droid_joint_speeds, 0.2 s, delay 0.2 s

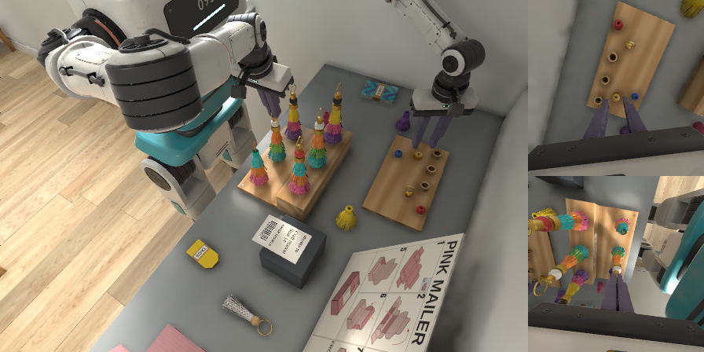R joints 110 14 -107 130 -90 54 25, 256 43 192, 0 27 -96, -100 0 0, 1. L joints 85 24 -107 53 98 -72 -31, 600 230 72, 0 0 -100, -87 -50 0, 33. Torso joints 405. Base. Camera 610 -469 773, -37 46 -81, 84 54 -8

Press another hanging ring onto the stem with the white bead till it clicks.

[0.04, -0.01, 0.05, 0.00, 0.08, 0.05, 0.01, 1.00, 0.00, 0.00, 0.00, 0.00, 0.00, 0.00, 0.00, 0.74, 0.000, 0.000, 0.000, 0.00]
